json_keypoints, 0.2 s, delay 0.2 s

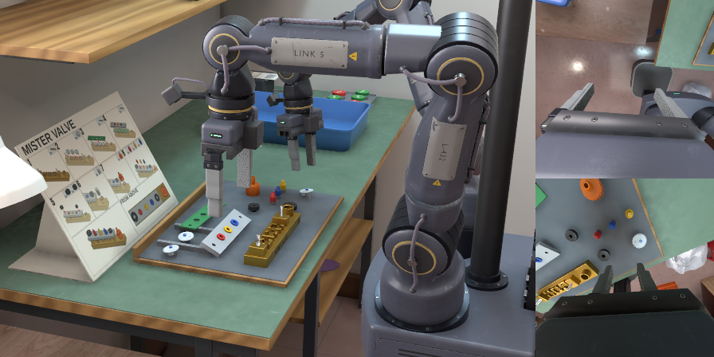R 421 -378 915, -15 9 -99, -43 -90 -2, 43. L 328 361 1134, 0 0 -100, 0 -100 0, 110. Base. Camera -96 1501 1630, 28 -89 -36, -95 -31 2
{"right": {"points": [438.6, -388.3, 1033.2, 434.7, -349.3, 915.5, 407.4, -406.3, 914.5]}, "left": {"points": [327.9, 360.6, 1254.4, 327.7, 295.5, 1134.5, 327.7, 425.5, 1134.4]}, "base": [0.0, 0.0, 0.000]}

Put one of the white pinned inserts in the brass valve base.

{"right": {"points": [451.1, -436.7, 993.9, 446.9, -397.2, 876.3, 415.7, -452.1, 875.9]}, "left": {"points": [328.1, 360.5, 1254.2, 328.0, 295.4, 1134.2, 328.0, 425.4, 1134.2]}, "base": [-0.1, -0.1, 0.000]}
